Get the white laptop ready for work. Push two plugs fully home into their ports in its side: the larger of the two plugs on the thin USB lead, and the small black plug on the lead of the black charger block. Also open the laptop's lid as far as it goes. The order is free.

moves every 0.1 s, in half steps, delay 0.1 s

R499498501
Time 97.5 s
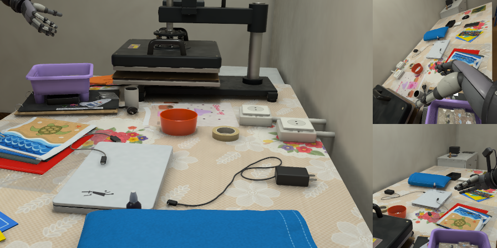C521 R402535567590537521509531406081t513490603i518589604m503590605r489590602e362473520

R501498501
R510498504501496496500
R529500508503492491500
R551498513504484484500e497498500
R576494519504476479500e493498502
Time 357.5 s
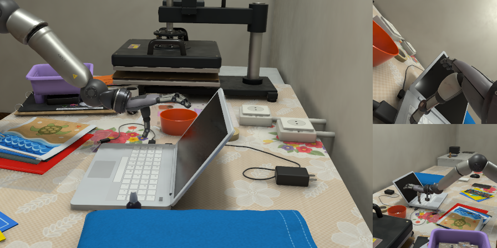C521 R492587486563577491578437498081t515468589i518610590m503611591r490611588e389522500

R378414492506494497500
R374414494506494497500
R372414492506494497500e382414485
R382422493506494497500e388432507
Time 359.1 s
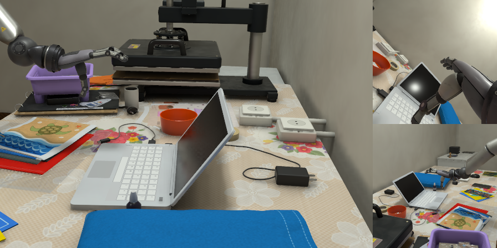C521 R456560484566575499575434499081t513469588i518610590m503611591r490611588e356496501

hold
hold
hold
hold
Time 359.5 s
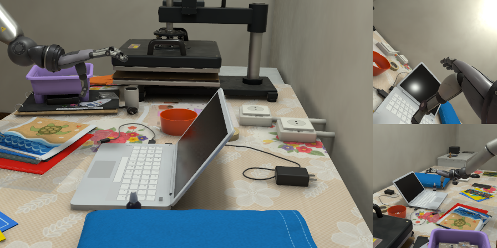C521 R456560484566575499575434499081t513469588i518610590m503611591r490611588e356496501

done
